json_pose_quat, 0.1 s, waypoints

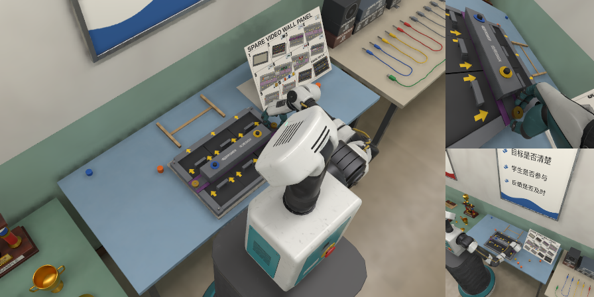R 433 -454 56, 0 0 -100, 82 58 0, 30, tips 15 24 125, 24 69 125, 6 69 125, -10 40 66, -21 39 60. Base. Camera -202 369 1367, 43 -37 -82, -66 -75 -1
{"arm": {"position": [0.433, -0.454, 0.056], "rotation": [0.000, -0.461, -0.887, -0.001], "gripper": 0.030, "thumb": [0.015, 0.024, 0.125], "index": [0.024, 0.069, 0.125], "middle": [0.006, 0.069, 0.125], "ring": [-0.010, 0.040, 0.066], "little": [-0.021, 0.039, 0.060]}, "base": [0.000, 0.000, 0.000]}

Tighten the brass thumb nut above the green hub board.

{"arm": {"rotation": [0.002, -0.464, -0.886, -0.001], "gripper": 0.027, "thumb": [0.015, 0.027, 0.125], "index": [0.024, 0.064, 0.125], "middle": [0.006, 0.067, 0.125]}}
